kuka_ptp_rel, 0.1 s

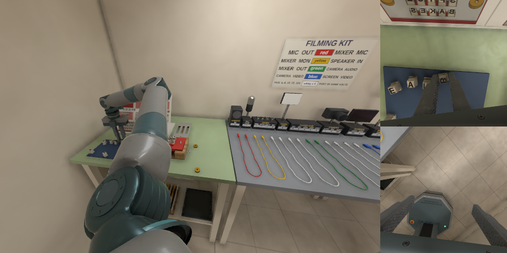R joints 117 29 -90 107 -63 95 -101, 514 -95 257, 0 0 -100, 0 -100 0, 128. L joints 116 59 89 77 72 73 -70, 49 881 28, 0 0 -100, 90 -44 0, 23. Torso joints 617. Base. Head 60 31. Camera 99 81 526, 43 74 -51, 86 -50 0

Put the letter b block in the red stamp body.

L: PTP_REL {A1 0.03, A2 -0.03, A3 -0.09, A4 0.00, A5 0.00, A6 0.07, A7 0.01}
L: GRIP(1.0)
